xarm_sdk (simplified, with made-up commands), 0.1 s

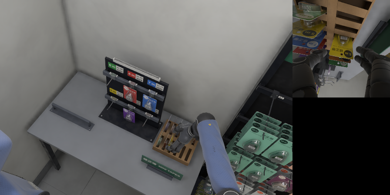R 760 -416 129, -2 42 -91, -98 -17 -6, 87, tips 0 -55 177, 15 54 178, -15 54 178. Base. Camera 31 -492 1533, 53 20 -82, 45 -89 8
arm.set_servo_cartesian([760.0, -415.7, 129.4, -176.4, 24.9, -78.5])
arm.set_gripper_position(484)
arm.move_thumb(0.0, -55.4, 176.8)
arm.move_index(15.2, 54.1, 178.3)
arm.move_middle(-15.2, 53.8, 177.9)
base.move(0.0, 0.0, 0.0)

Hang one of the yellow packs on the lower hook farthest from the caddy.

arm.set_servo_cartesian([760.0, -416.7, 120.6, -176.3, 24.9, -78.5])
arm.set_gripper_position(489)
arm.move_thumb(0.0, -56.0, 176.8)
arm.move_index(15.2, 54.4, 178.3)
arm.move_middle(-15.2, 54.1, 177.9)
base.move(0.1, -0.1, 0.0)
